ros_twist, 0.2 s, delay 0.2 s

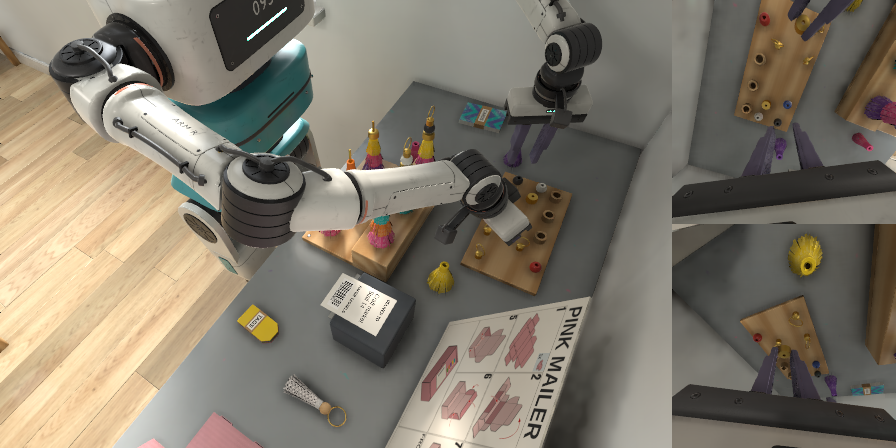R 586 64 92, 25 43 -87, -87 49 0, 23. L 551 236 119, -5 9 -99, -87 -50 0, 33. Base. Camera 610 -468 773, -37 46 -81, 84 54 -8

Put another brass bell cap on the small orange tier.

right_twist: {linear: {x: -0.162, y: 0.022, z: 0.182}, angular: {x: 0.02, y: 0.02, z: 0.61}}
right_gripper: {position: 0.021}
left_twist: {linear: {x: 0.011, y: 0.031, z: -0.066}, angular: {x: 0.20, y: 0.12, z: 0.00}}
left_gripper: {position: 0.033}
cmd_vel: {linear: {x: 0.000, y: 0.000}, angular: {z: 0.00}}
